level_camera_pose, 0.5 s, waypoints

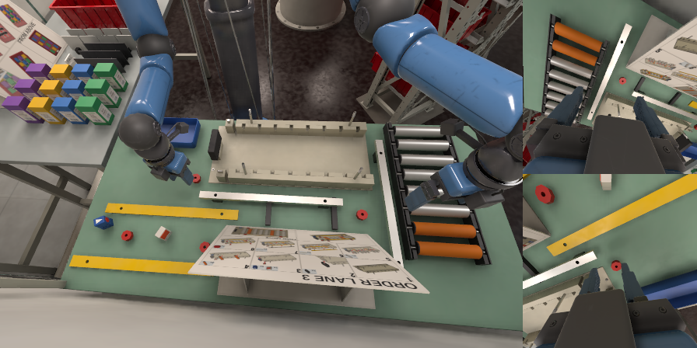R -269 610 291, 2 100 1, -95 1 31, 41. L 327 479 164, 0 100 0, -99 0 -13, 94. Base. Camera 730, -6 90 43, 100 6 0
R433652323502600501405501531041 L582620291500600500401500487094 B500500500

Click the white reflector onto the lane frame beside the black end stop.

R417653290500600500413500549041
